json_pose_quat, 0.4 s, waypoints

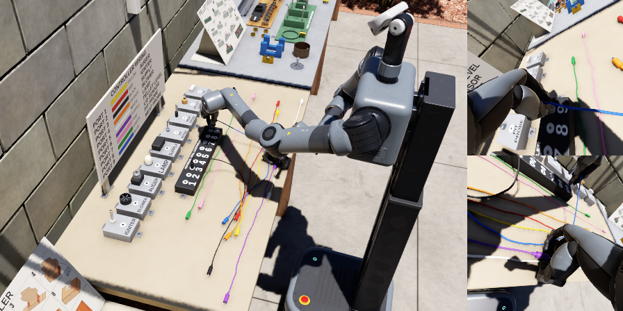R 370 -49 2, -13 1 -99, 91 -40 -12, 10, tips 18 27 108, 26 65 109, 6 44 74, -13 40 66. L 671 -130 74, -1 -5 -100, -53 84 -4, 2, tips 17 -34 124, 24 -51 125, 6 -54 125, -14 -43 56. Base. Camera 111 1420 1361, 21 -72 -66, -95 -31 3
{"right": {"position": [0.370, -0.049, 0.002], "rotation": [0.039, -0.834, -0.549, 0.051], "gripper": 0.010, "thumb": [0.018, 0.027, 0.108], "index": [0.026, 0.065, 0.109], "middle": [0.006, 0.044, 0.074], "ring": [-0.013, 0.040, 0.066]}, "left": {"position": [0.671, -0.130, 0.074], "rotation": [0.010, 0.278, -0.960, 0.023], "gripper": 0.002, "thumb": [0.017, -0.034, 0.124], "index": [0.024, -0.051, 0.125], "middle": [0.006, -0.054, 0.125], "ring": [-0.014, -0.043, 0.056]}, "base": [0.000, 0.000, 0.000]}

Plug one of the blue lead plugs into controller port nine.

{"right": {"position": [0.369, -0.050, -0.001], "rotation": [0.040, -0.833, -0.549, 0.056], "gripper": 0.011, "index": [0.026, 0.066, 0.110], "ring": [-0.013, 0.041, 0.066]}, "left": {"position": [0.672, -0.127, 0.063], "rotation": [0.011, 0.279, -0.960, 0.022], "gripper": 0.000, "thumb": [0.020, -0.063, 0.112], "index": [0.023, -0.038, 0.119], "middle": [0.006, -0.039, 0.117], "ring": [-0.013, -0.042, 0.057]}}
